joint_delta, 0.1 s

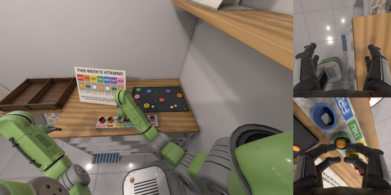R joints -32 9 36 75 126 144 16, 494 76 54, 11 13 -98, -78 63 0, 18, tips 18 -19 131, 18 15 131, -18 11 129, -18 -11 130. L joints 40 -24 80 66 117 140 -115, 383 503 113, 8 27 -96, 96 -29 0, 126, tips 18 74 147, 18 -74 147, -18 -74 147, -18 74 147. Torso joints 712. Base. Camera 109 -13 695, 64 -13 -76, -19 -98 0

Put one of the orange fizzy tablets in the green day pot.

R501500497501504496503485t500503498i500495498m500500500r500500500 L501500500500500500500500 B500500500
